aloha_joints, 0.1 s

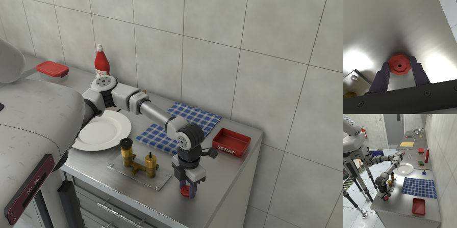R joints 11 100 89 114 81 87 99, 409 -418 15, 0 0 -100, -68 -73 1, 40. Torso joints 579. Base. Camera -333 -499 841, 80 15 -57, 19 -98 1
[0.184, 1.738, 1.550, 1.982, 1.408, 1.517, 1.725, 0.36, 0.579, 0.000, 0.000, 0.000]

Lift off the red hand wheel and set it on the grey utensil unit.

[0.184, 1.738, 1.550, 1.982, 1.408, 1.517, 1.725, 0.52, 0.579, 0.000, 0.000, 0.000]
